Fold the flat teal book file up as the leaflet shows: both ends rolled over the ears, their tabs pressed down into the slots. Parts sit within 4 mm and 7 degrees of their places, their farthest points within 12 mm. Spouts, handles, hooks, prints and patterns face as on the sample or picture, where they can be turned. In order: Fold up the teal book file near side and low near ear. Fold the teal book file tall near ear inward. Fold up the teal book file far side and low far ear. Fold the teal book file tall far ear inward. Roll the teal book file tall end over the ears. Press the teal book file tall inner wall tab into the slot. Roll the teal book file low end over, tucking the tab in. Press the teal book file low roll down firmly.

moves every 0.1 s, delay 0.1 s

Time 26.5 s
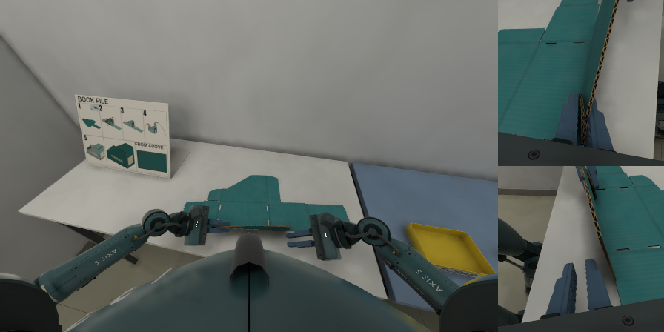C545 R528629297420559510500483598013e609593227 L481636310579558519500531405009e388593245 E500546

hold
hold
hold
R500501503 L500502500500500500500
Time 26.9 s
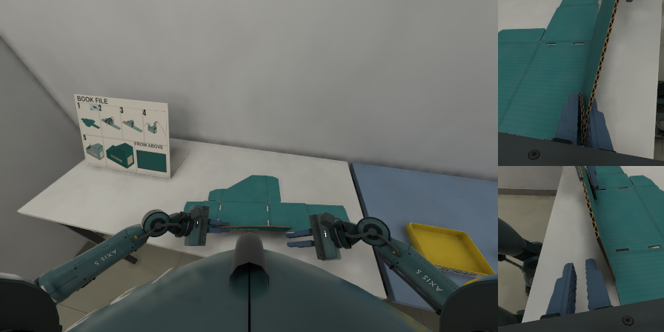C545 R528629297420559510500483598013e609593227 L482636310579558519500531405009e388593245 E500546

R499501508500501500500 L500504500
R498501514
R497500518500502500500
R495499521
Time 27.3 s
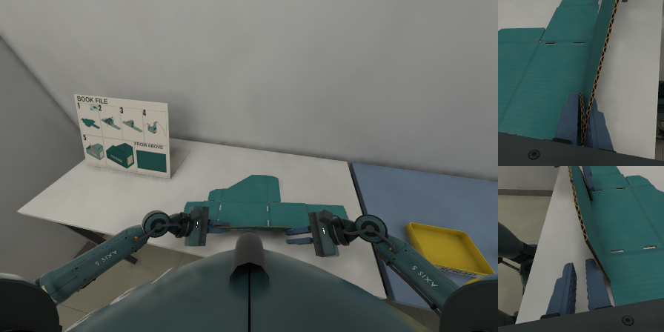C545 R528629301420559511501483598013e608596231 L482636310579558519500532405009e388593245 E500546

R494496522
R490494523
R487494521
R483494518
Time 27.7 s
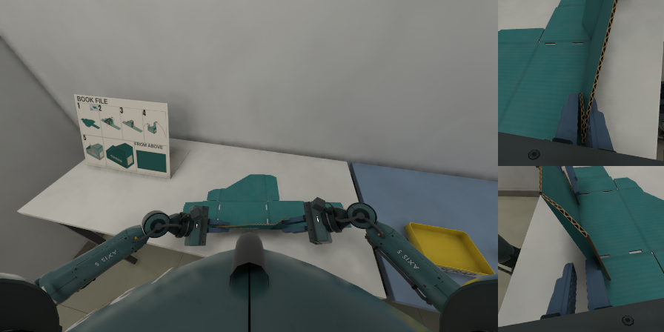C545 R524628310420559512502483599013e604599239 L481636311579558521502532405009e388593245 E500546

R481495515
R478496511
R476498507
R477499501
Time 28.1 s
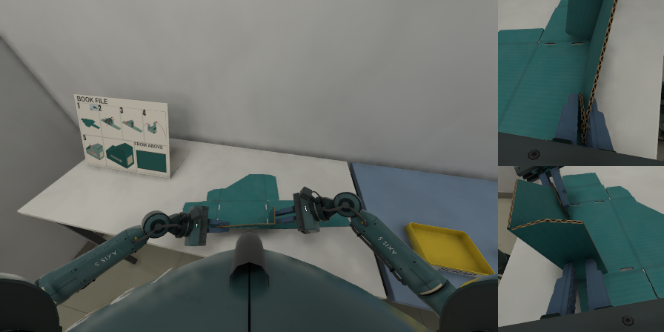C545 R517627315421560512502483598013e599602246 L481636311579558520501532405009e388593244 E500546

R479500499
R484500497
R489501498
R494502504499500499500
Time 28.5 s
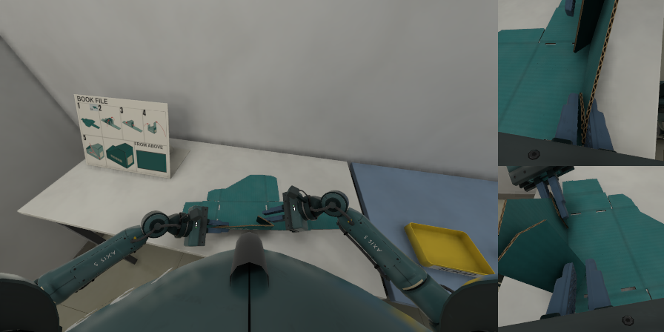C545 R510627315421560512502483598013e595604247 L481636310579557520501532405009e388593245 E500546

R497504513497500497504e490503514
R497508525495501493500e484502527
R496512534493501490540
R494517540492501488540
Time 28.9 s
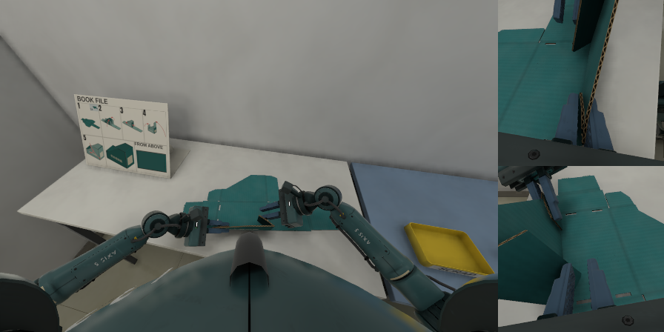C545 R508629322425565510502487599022e589604258 L481637310579557520500532405009e388593245 E500546

R494521540492501488540
R494522533493501490535
R496522526495501491500
R497520515497501495500
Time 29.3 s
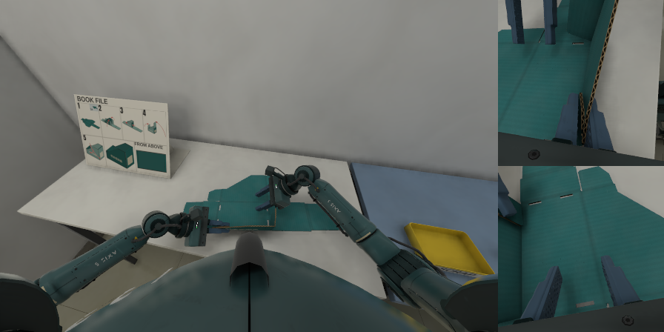C545 R506638337436577502501499600058e579601274 L482637310579558519500532405009e388593245 E500546

R499516507
R500512501
R501509500
hold
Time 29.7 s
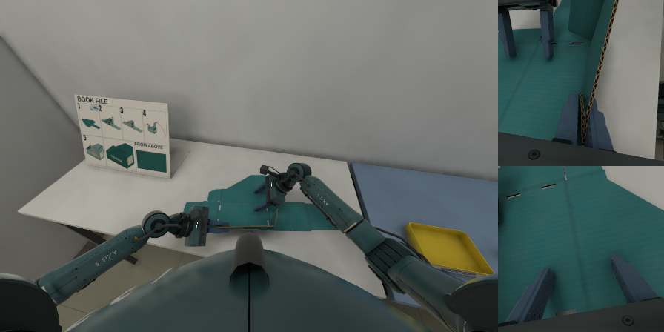C545 R505642340438578501502500600070e577601276 L481637311579557520500532405009e388593245 E500546

hold
L501501500499501501540
L500501500499501501540
L500501501499502501540
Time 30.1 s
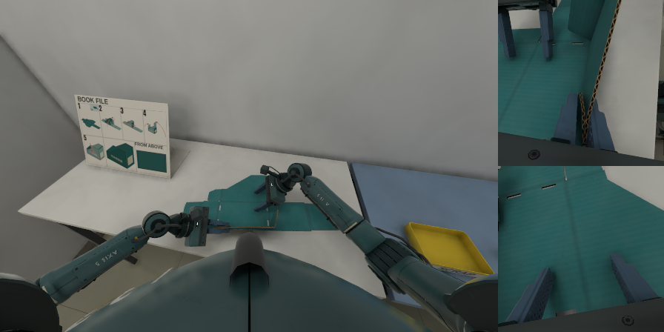C545 R505642340438578501502500600070e578601276 L482637310579558519500532405020e388593245 E500546

L500500502499502500536
L499499502
L499498501500502500500
L497494499500502501500
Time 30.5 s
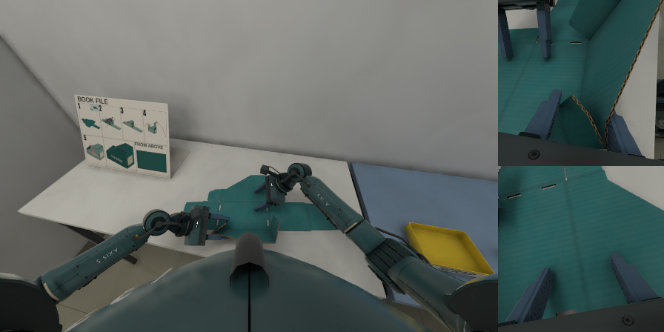C545 R505642340437578501502500600070e578601276 L481636310580558517497531405056e388593246 E500546

L496489497
L491481495
R501510500 L484474493500500500497
R501510500 L475472492
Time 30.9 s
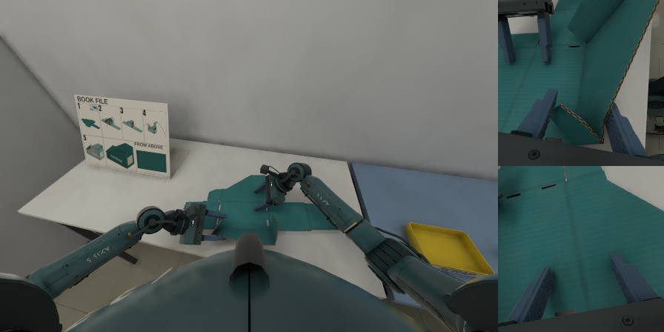C545 R504641340436577500502501600071e577601276 L478630308579559516496532405056e384589245 E500546

L467471493
R511511503 L462471494
R515509504 L461471500497500501500
R511501502 L470477513496499507500
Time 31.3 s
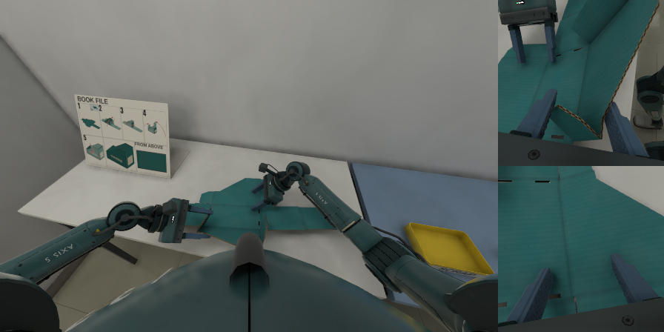C545 R504641340436577499504504600071e577601276 L466619307579559516495532405057e374576242 E500546

R504490499504499496500e504500498 L481485526494497514508
R498486496503503497500e502503495 L489490537494495517500
R492488492502508497500 L495494542495495518500
R487494488501513497500 L499497544496495518500
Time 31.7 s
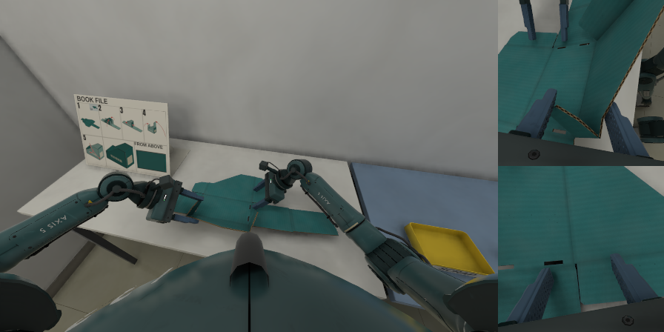C545 R503636338439579505509501600070e578602274 L461615319564576510490521403057e378577256 E500546

R484499486500516497500 L501500542496495518500
R481501484499518498500 L504505538495495518500
R478499483499518499500 L507510536496495518500
R476498482499518500500 L510516534497494518500
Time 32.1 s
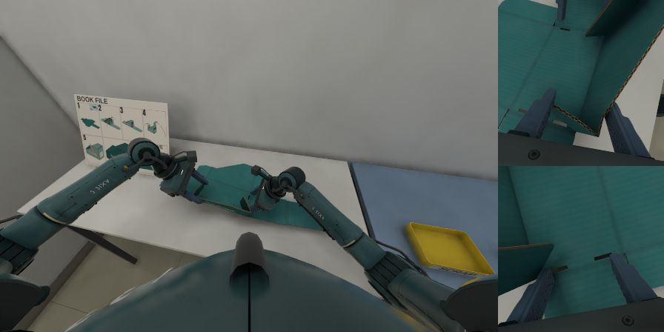C545 R497636333447582520534499594069e575606268 L462616334543590502487509401061e390579276 E500546

R475497482498518500500 L513522532498493518500
R473496482498517501500 L516528530500492518500
R472496481498515502500 L521533530501489518490
R470497481499511503500 L525539528501486518490
